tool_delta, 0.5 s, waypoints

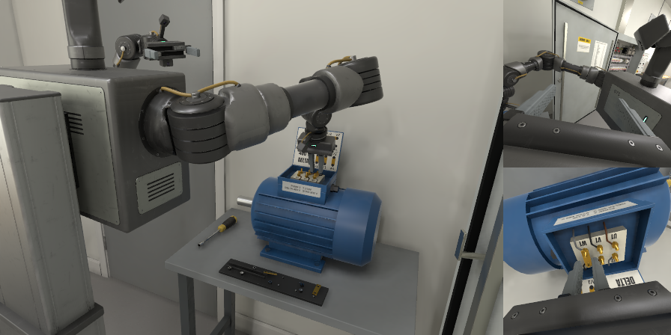R 224 386 1094, 14 95 29, -90 0 43, 18. L -207 28 1011, 53 7 -85, -85 6 -52, 110. Base. Camera 701, 1 33 94, 100 -2 0

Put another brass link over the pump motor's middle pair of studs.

R589474450506499498505 L500501500 B500500500
